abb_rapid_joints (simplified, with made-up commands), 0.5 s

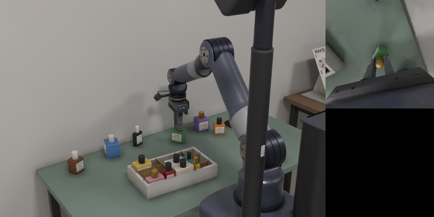R joints 8 54 61 0 64 -83, 624 -77 75, 0 -1 -100, 97 -25 0, 23. Torso joints 518. Base. Camera -799 908 899, 77 -49 -39, -55 -84 -2
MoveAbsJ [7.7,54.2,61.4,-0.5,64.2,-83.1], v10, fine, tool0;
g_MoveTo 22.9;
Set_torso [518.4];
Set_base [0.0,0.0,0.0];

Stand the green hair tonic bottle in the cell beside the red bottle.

MoveAbsJ [6.0,46.4,64.5,-0.5,69.0,-78.7], v150, fine, tool0;
g_MoveTo 0.0;
Set_base [0.3,0.0,0.0];
